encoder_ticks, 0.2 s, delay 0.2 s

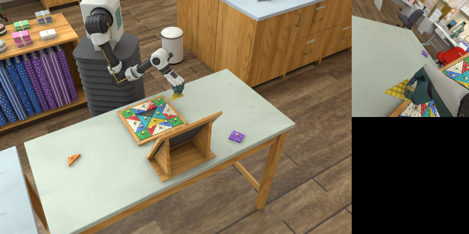R joints 9 0 120 -12 -93 17, 444 -268 94, 0 1 -100, 93 -36 0, 2, tips 15 34 124, 16 58 126, 6 44 66, -10 41 59, -22 40 53. Torso joints 403. Base. Camera 648 -1643 1182, -12 73 -68, 99 14 -2
2156,2052,3412,1910,984,2238,2,15,34,124,16,58,126,6,44,66,-10,41,59,-22,40,53,403,0,0,2048

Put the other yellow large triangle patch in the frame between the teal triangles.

2054,2136,3493,1870,935,2444,0,16,41,123,17,51,124,6,44,66,-10,42,59,-21,41,54,403,0,0,2048
